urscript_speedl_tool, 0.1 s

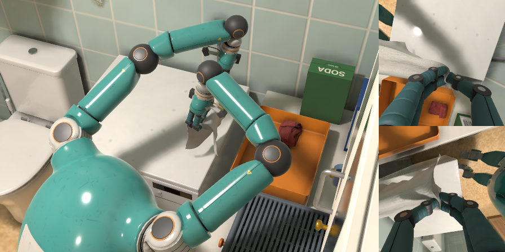R -7 1110 1063, -16 98 11, -57 0 -82, 0, tips 0 -14 144, 12 1 145, -12 3 144. L 70 1104 1252, -20 98 4, 18 0 98, 0, tips 0 15 143, 12 3 145, -12 2 144. Base. Camera 2181, -2 72 69, 100 3 0

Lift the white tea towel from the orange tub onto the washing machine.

speedl(in_tool([0.000, 0.000, 0.000, 0.00, 0.00, 0.00]), a=5) # right
rq_move(255) # right
set_thumb([0.000, 0.000, 0.000]) # right
set_index([0.000, 0.000, 0.000]) # right
set_middle([0.000, 0.000, 0.000]) # right
speedl(in_tool([0.000, 0.000, 0.000, 0.00, 0.00, 0.00]), a=5) # left
rq_move(254) # left
set_thumb([0.000, 0.000, 0.000]) # left
set_index([0.000, 0.000, 0.000]) # left
set_middle([0.000, 0.000, 0.000]) # left
set_base([0.000, 0.000, 0.00])
